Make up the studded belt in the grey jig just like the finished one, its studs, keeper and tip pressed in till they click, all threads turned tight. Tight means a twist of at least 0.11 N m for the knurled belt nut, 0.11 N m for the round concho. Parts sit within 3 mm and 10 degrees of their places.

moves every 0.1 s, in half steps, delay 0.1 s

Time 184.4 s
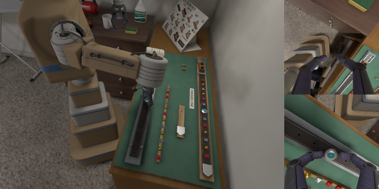C549 R512681394500600500459500591038t500472630i500527630e508584349 L466636516500600500595500531025t500521646i500480647e434546555

R498498499500392500500e502486507
R498496499500390500500
R496498499500394500500
R497498497500394500500
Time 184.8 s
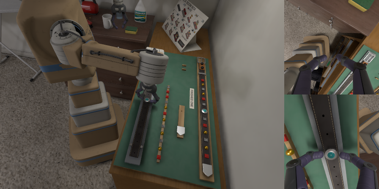C549 R512681394500600500405500532038t500472630i500527630e508581350 L466635516500600500595500531025t500521646i500480647e434546555

R499496497501392498500e502484507
R498498499501392498500
R498498499500392500500
R498496499500394500500
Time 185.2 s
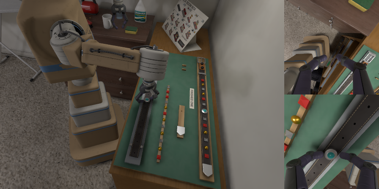C549 R512681394500600500412500453038t500472630i500527630e508579350 L466636516500600500595500531025t500521646i500480647e434546555

R500496500500394500500e500506500 Le503502499
R500498500500392500500
R499498497500390500500
R499496497501392498500e501500503 Le502502501
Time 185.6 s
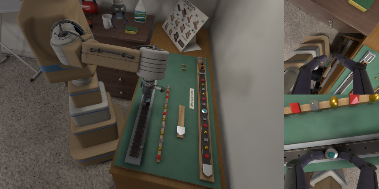C549 R512681394499600500473500404038t500472630i500527630e508579351 L466636516500600500595500531025t500521646i500480647e434546555

R500496500501392498500e501508498
R500498500500392500500
R498498499500392500500
R497500501500392500500
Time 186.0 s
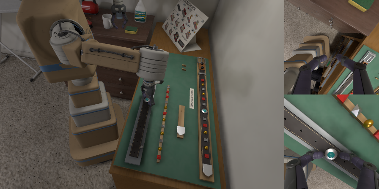C549 R513681394500600500552500414038t500472630i500527630e508579350 L466635516500600500595500531025t500521646i500480647e435546555

R497500501500398500500
R500498500500436500500
hold
hold
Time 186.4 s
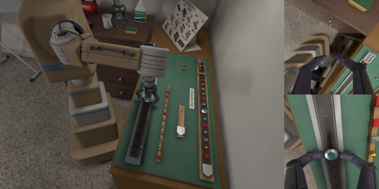C549 R513681394500600500594500466038t500472630i500527630e508577352 L466636516500600500595500531025t500521646i500480647e435546555

R497498501500500500500
Rt500506500i500495500
hold
Ri500495500
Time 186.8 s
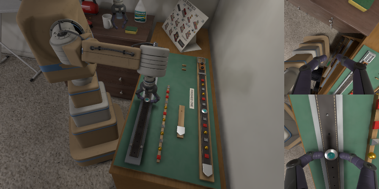C549 R513681394500600500594500467036t500474630i500526630e508577352 L466636516500600500595500531025t500521646i500480647e435546555

Rt500498500i500495500
Ri500499500
Rt500501499i500495498
Rt500506498i500491496
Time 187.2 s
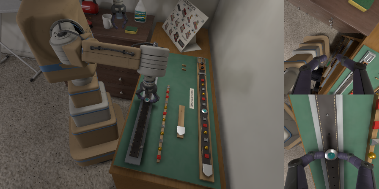C549 R513681394500600500594500467030t500475630i500521631e508577352 L466636516500600500595500531025t500521646i500480647e435546555

Rt500508497i500489494
R496498499500508500500t500506497i500490495
R496498499500546500500t500508497i500488495
R496496499500586500500
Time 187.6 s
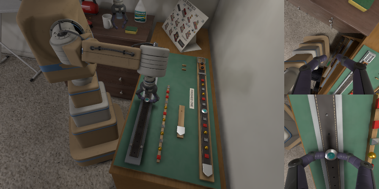C549 R513681394499600500594500465026t500477629i500520629e508578352 L466636516500600500595500531025t500521646i500480647e435546555

R496496499501606498500
R496498499501608498500e501508496
R496498499500610500500
R496498499500610500500
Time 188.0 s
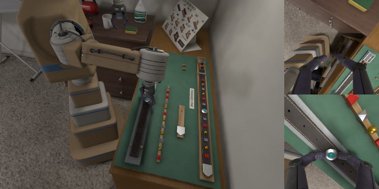C549 R513681394500600500547500412026t500478629i500520630e508580350 L466636516500600500595500531025t500521646i500480647e434546555

R496498499500610500500
R496498499500610500500
R496498499500610500500
R496498499500612500500
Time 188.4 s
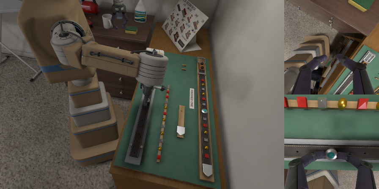C549 R512681394500600500468500405026t500477630i500520630e508583348 L466635516500600500595500531025t500521646i500480647e434546555

R498498499500608500500e501508504
R497498501500610500500
R497498501500608500500
R498498499500608500500
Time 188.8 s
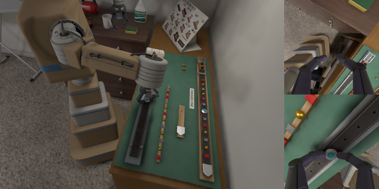C549 R512681394500600500408500460026t500477630i500520630e507585348 L466635516500600500595500531025t500521646i500480647e434546555

R498498499500610500500
R498498499500608500500e500506500
R498498499500608500500
R498498499500610500500
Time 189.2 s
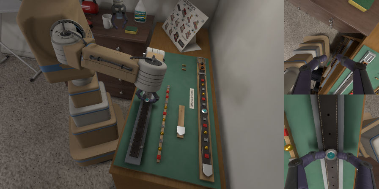C549 R512681394500600500405500530026t500477630i500520630e507587347 L466636516500600500595500531025t500521646i500480647e434546555

R498498499500608500500e501506504
R498498499500610500500e503492505
R498498499502610501500
R498498499502610501500
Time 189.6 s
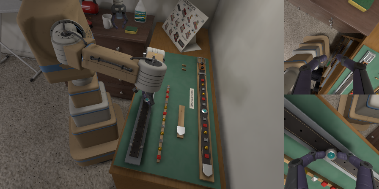C549 R512681394500600499467501594026t500477630i500520630e507588348 L466635516500600500595500531025t500521646i500480647e434546555

R498498499500608500500e500504500
R498498499500608500500e504488508
R498498499500608500500
R499498497500610500500
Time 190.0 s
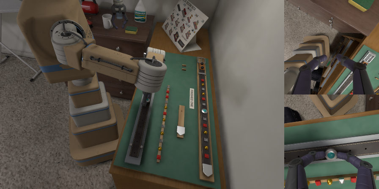C549 R513681394500600500546500589026t500477629i500520630e507588347 L466636516500600500595500531025t500521646i500480647e434546555

R499498497500608500500
R499498497501604498500
R498498499501562498500e500500500
R496498499500522500500
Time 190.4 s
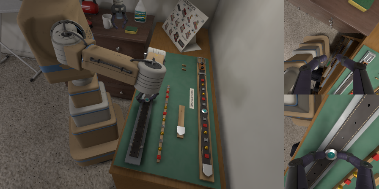C549 R513681394500600500596500528026t500477630i500520630e506590346 L466635516500600500595500531025t500521646i500480647e434546555

hold
hold
R498496499500492500500t500505498i500491497
R498496499500480500500t500502499i500497499
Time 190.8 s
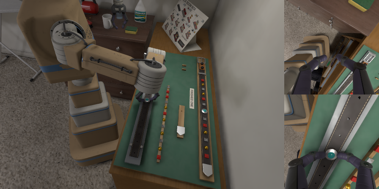C549 R513681394500600500598500518026t500478629i500520630e507589347 L466636516500600500595500531025t500521646i500480647e434546555

R497496501501446498500t500499500i500501500
R497496501501412498500t500497500i500503500
R498496499500396500500t500495500i500504499
R496498501500394500500
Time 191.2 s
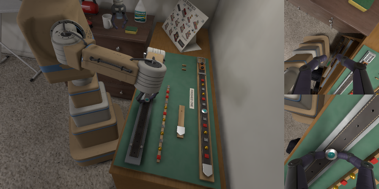C549 R513681394500600500584500554030t500476630i500522631e507589347 L466635516500600500595500531025t500521646i500480647e434546555

R497498501500392500500t500498500e504484508
R497496501500392500500i500502500
R497496501500390500500
R496498499500390500500
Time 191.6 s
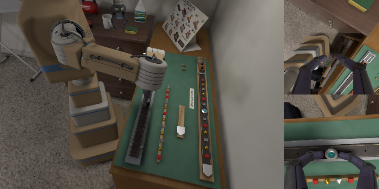C549 R513681394500600500519500598036t500472630i500525630e507586348 L466635516500600500595500531025t500521646i500480647e434546555

R496498499500390500500
R496498501500394500500i500501501e503488509
R498496499498392499500
R498496499500390500500
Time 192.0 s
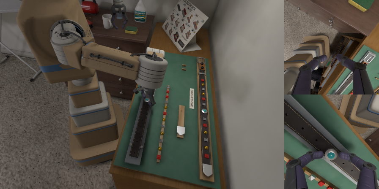C549 R512681394499600500441500581037t500472630i500526630e507584348 L466635516500600500595500531025t500521646i500480647e434546555

R496498499500394500500
R499498497501392498500e503486509
R499498497500394500500
R498496499500392500500
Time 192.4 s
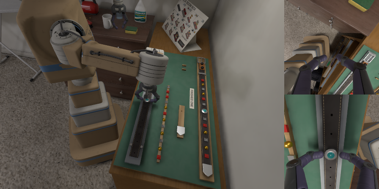C549 R512681394500600500401500512038t500472630i500527631e508581349 L466636516500600500595500531025t500521646i500480647e434546555

R498496499500392500500
R498496499500394500500
R498498499500390500500
R499498497501392498500e500502500
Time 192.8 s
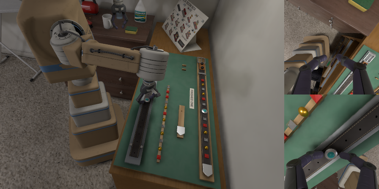C549 R512681394499600500424499435038t500472630i500527631e508579350 L466635516500600500595500531025t500521646i500480647e434546555

R499498497501392498500
R498498499500392500500
R500496500500392500500e501502504
R500496500500394500500
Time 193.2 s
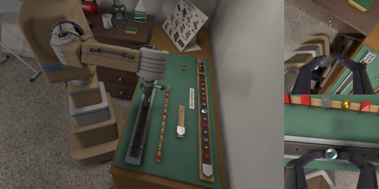C549 R512681394500600500495500400038t500472630i500527631e508579351 L466635516500600500595500531025t500521646i500480647e434546555

R498498499500392500500
R498498499500392500500
R499498502500392500500
R499500502500400500500
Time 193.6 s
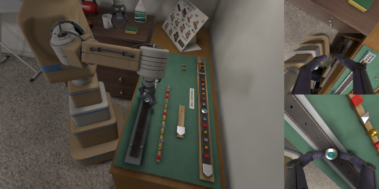C549 R513681394500600500570500428038t500472630i500527631e508578351 L466636516500600500595500531025t500521646i500480647e434546555

R498500499500436500500
hold
hold
hold
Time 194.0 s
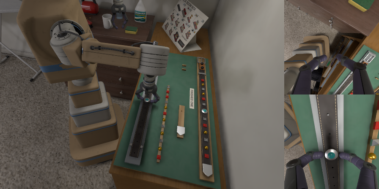C549 R513682394500600500595500469038t500472630i500527631e509577352 L466636516500600500595500531025t500521646i500480647e434546555

Rt500505501i500495500
hold
Rt500505500i500495500
Rt500498500i500495500
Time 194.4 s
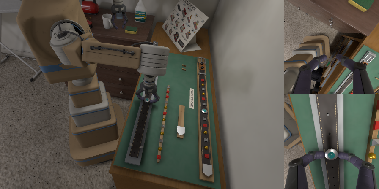C549 R513681394500600500595500468030t500476631i500523631e508577352 L466636516500600500595500531025t500521646i500480647e434546555

Rt500498499i500499499
Rt500501498i500495497
Rt500506497i500491495
Rt500508497i500488494
R497496501500524500500t500506498i500489495
R497496501500568500500t500507498i500488496
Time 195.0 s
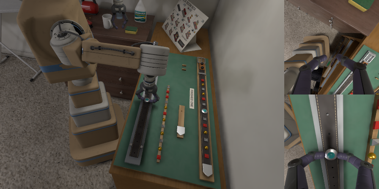C549 R513682394500600500595500468027t500477629i500520629e508577352 L466636516500600500595500531025t500521646i500480647e434546555

R496498499501598498500i500488495
R496498499501608498500t500508497e499510496 Le503500499
R496498499500610500500
R496498499500608500500
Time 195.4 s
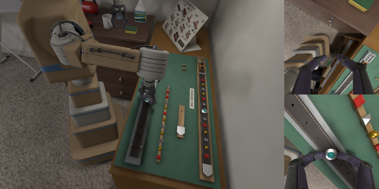C549 R513681394500600500565500424026t500477630i500520630e508579351 L466635516500600500595500531025t500521646i500480647e434546555

R498498499500610500500
R498498499500608500500
R498498499500608500500
R498498499500608500500e500508500
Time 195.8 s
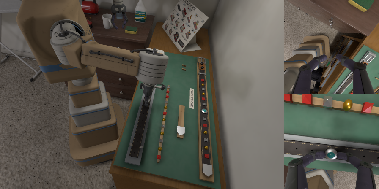C549 R512681394500600500478500402026t500477630i500520630e508582349 L466636516500600500595500531025t500521646i500480647e434546555

R498498499500610500500
R498498499498610499500
R498498499498608499500
R498498499500610500500
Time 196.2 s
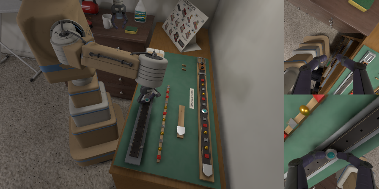C549 R512681394500600500414500449026t500477630i500520630e507584348 L466636516500600500595500531025t500521646i500480647e434546555

R498498499502610501500e499506497
R498498499500610500500
R498498499500610500500
R498498499500608500500
